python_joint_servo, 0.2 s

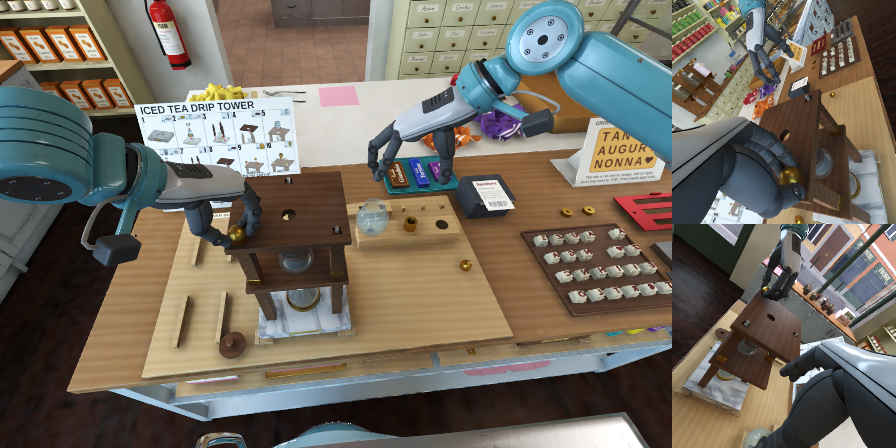R joints 78 49 -63 102 98 -73 -25, 466 -159 1122, 0 1 -100, 26 97 0, 90, tips 15 -7 124, 23 96 127, 7 100 125. L joints 111 53 -107 133 73 -48 38, 386 110 1106, 1 -2 -100, -64 77 -2, 18, tips 17 -31 123, 24 -64 125, 6 -64 124. Torso joints 390. Base. Camera 118 -7 1440, 63 -6 -78, -10 -100 0
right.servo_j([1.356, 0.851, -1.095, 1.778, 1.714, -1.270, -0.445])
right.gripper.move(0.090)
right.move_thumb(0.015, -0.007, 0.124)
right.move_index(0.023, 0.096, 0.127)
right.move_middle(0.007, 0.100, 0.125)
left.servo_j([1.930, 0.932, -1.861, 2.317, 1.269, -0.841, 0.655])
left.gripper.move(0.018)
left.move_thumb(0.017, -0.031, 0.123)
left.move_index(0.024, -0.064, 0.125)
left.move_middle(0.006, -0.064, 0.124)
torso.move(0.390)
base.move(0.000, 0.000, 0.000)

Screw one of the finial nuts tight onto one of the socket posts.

right.move_thumb(0.015, -0.006, 0.124)
right.move_index(0.024, 0.100, 0.125)
left.servo_j([1.926, 0.941, -1.862, 2.264, 1.428, -0.782, 0.382])
left.gripper.move(0.003)
left.move_thumb(0.018, -0.058, 0.112)
left.move_index(0.022, -0.050, 0.120)
left.move_middle(0.005, -0.052, 0.119)
